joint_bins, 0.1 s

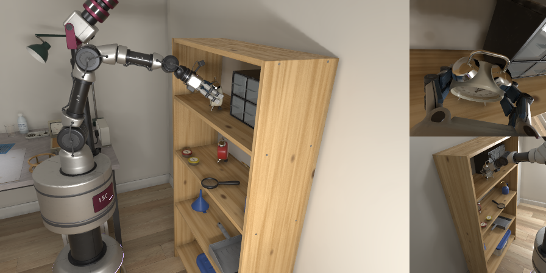R joints -32 12 90 -16 22 19, 596 322 1273, 77 35 -54, 42 -91 0, 98. Torso joints 15. Camera 955 -910 1616, -29 87 -40, 94 33 3

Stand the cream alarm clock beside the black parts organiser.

128 128 128 128 128 128 176 128
